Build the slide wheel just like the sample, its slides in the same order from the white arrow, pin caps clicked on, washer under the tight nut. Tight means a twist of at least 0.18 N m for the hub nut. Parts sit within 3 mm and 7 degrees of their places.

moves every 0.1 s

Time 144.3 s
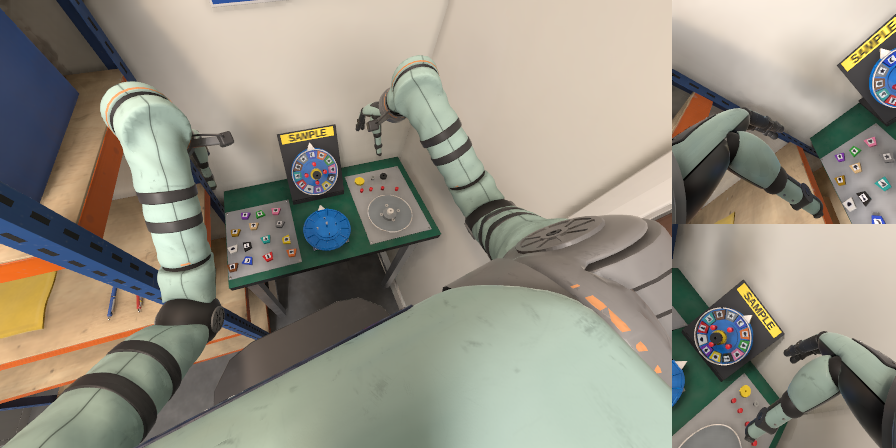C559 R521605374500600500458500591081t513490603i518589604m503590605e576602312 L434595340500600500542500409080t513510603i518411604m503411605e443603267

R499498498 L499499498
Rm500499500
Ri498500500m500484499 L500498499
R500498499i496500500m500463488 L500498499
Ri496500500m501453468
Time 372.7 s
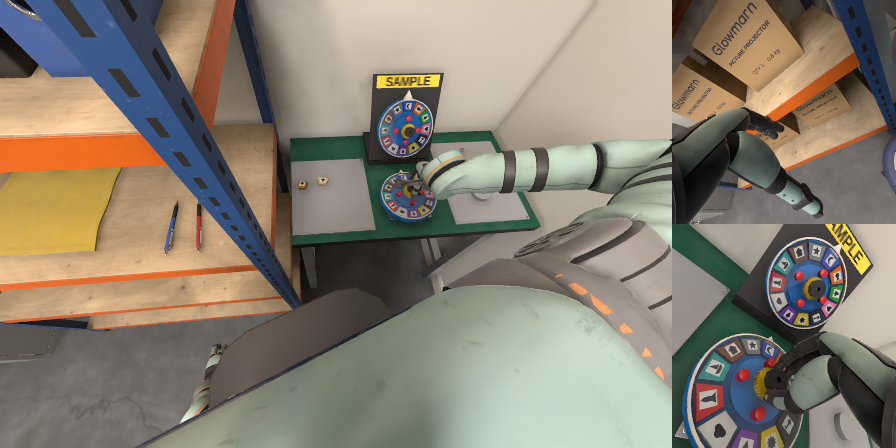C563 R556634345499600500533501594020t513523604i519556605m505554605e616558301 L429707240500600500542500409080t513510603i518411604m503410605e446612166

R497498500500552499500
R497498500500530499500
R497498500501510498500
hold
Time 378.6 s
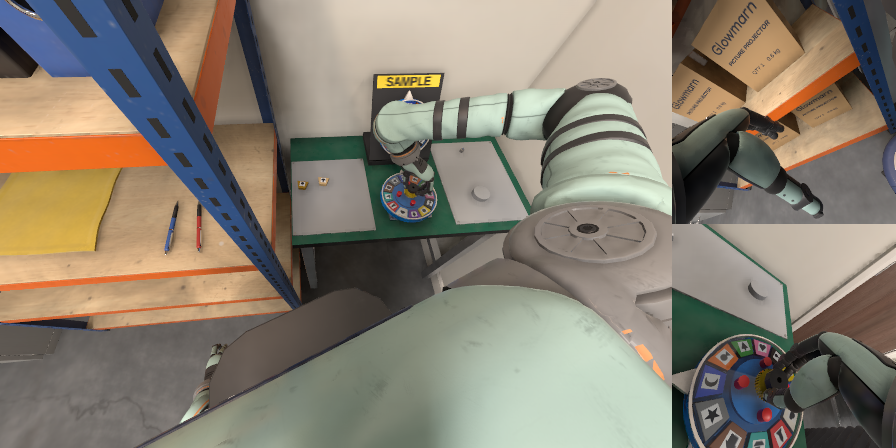C563 R556634345500600500589500455021t513523605i520557606m506556605e592559325 L429707240500600500542500409080t513510603i518411604m503410605e446612166

Re506521491
Re505523490
Re504523490
Re502522491
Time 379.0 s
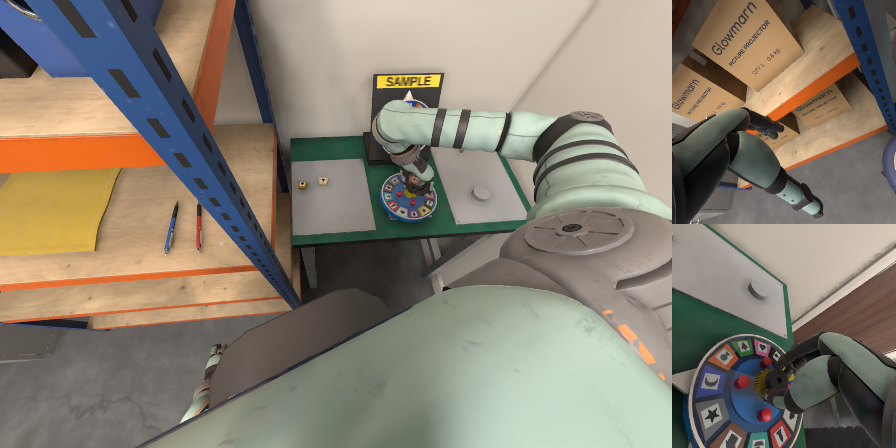C563 R556634345500600500589500455021t513523604i520557606m506556605e594569321 L429707240500600500542500409080t513510603i518411604m503410605e446612166

R499498499501502500500e501518492
R500498500501513500500e499508497
R500499500500525500500
R499499499500539500500
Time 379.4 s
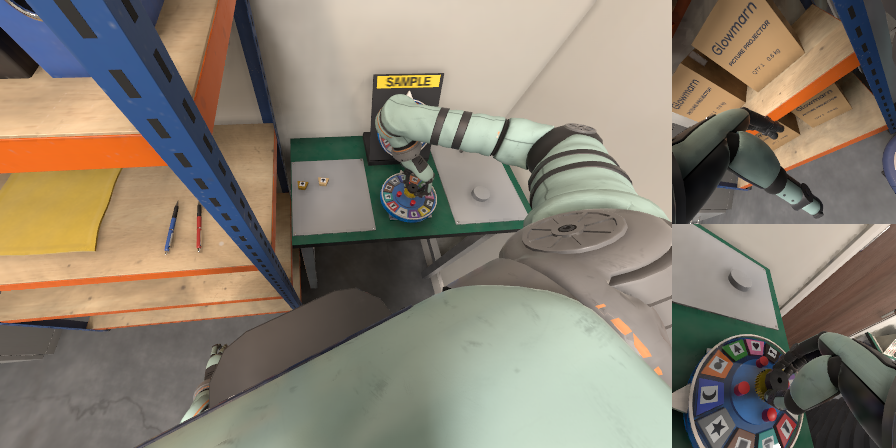C563 R556634345500600500573500432020t511523604i520556606m506556605e594573319 L429707240500600500542500409080t513510603i518411604m503410605e446612166

R499498499500551500500
R500498499500555500500e509500493
R500498499501556500500
R500498499501555500500
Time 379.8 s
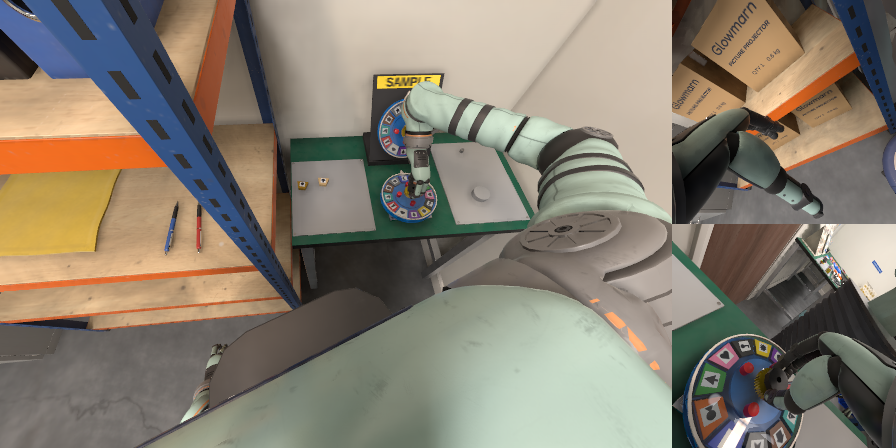C563 R556634345501600500497500400020t512523604i520556606m506555605e597572317 L429707239500600500542499409080t513510603i518411604m503410605e446612166

R500498499500555501500
R500498498500555501500
R500498498501556500500
R500498498501556500500
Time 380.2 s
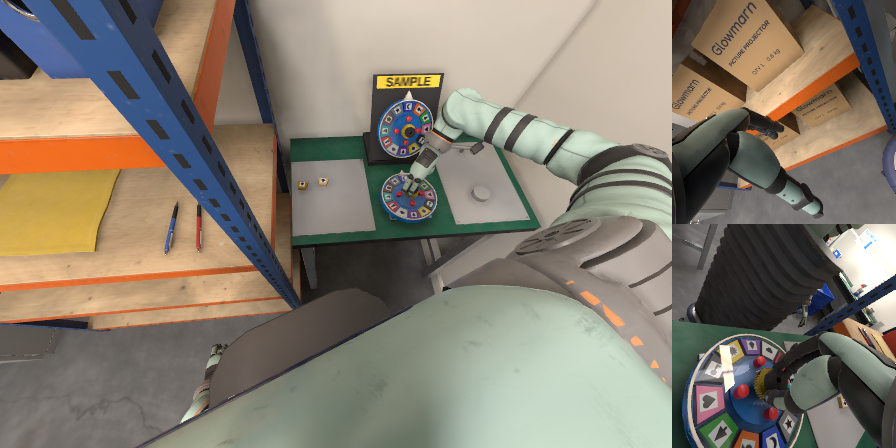C563 R556634345501600499429500429020t511523604i520556606m506555605e608570306 L429707239500600500542500409080t513510603i518411604m503410605e446612166

R500498498501555501500
R499499498501555501500e526484466
R499499498501554500500
R499498498501547500500
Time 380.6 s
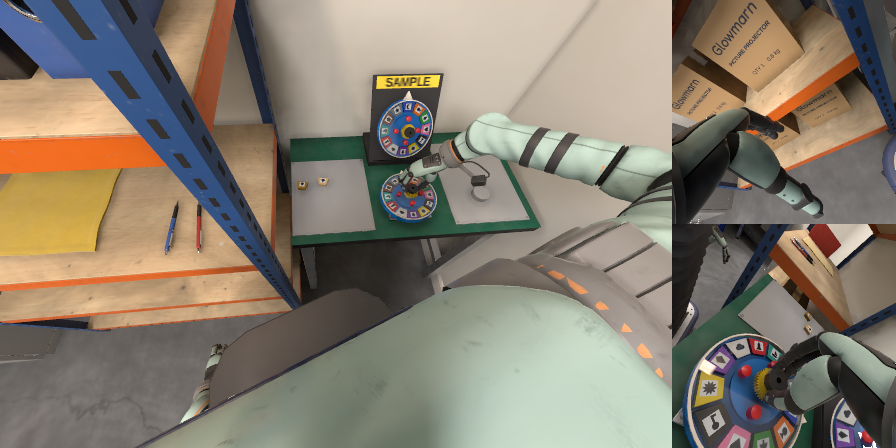C563 R556634345501600499401501516020t511523604i520556606m506555605e619563293 L429707240500600500542500409080t513510603i518411604m503410605e446613166

R499499498501539500500t504511497m499497499
R499499498501536500500e504475497
R497499497501534501500e505499489
R496499497501533501500e507535473
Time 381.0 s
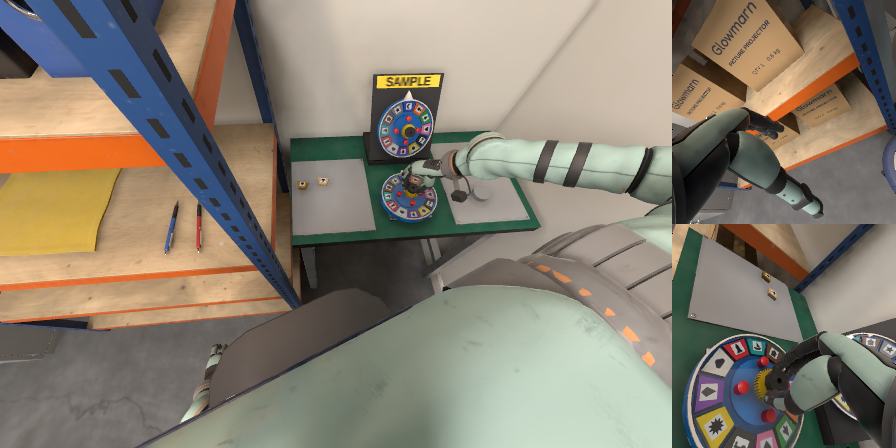C563 R556634345500600499424501565020t511522604i520555606m505554605e622555289 L429707240500600500542500409080t513510603i518411604m503410605e446613166

R498498498501534500500e504553467
R499499498501542499500
R498499499501551499500
R498498499501555499500
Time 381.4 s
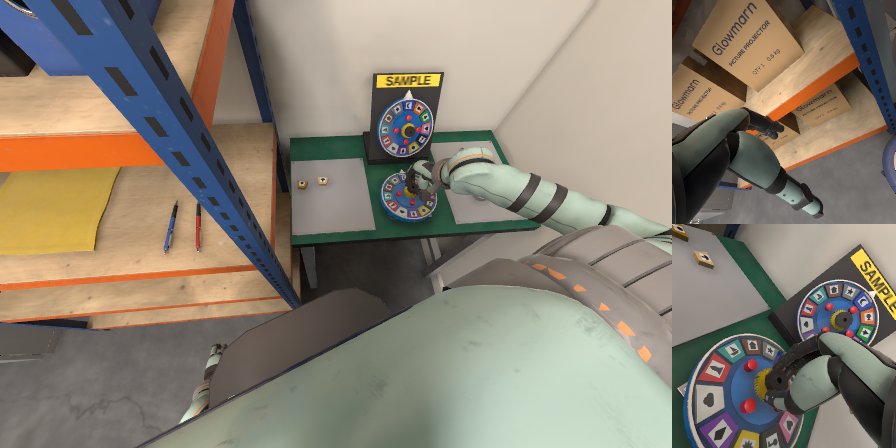C563 R556634345499600499484501599020t511523604i520556606m505555605e620579277 L429707240500600500542500409080t513510603i518411604m503410605e446612166

R498498499501556499500e459567496
R498498500501556499500
R497498500501555498500
R497498500500538498500
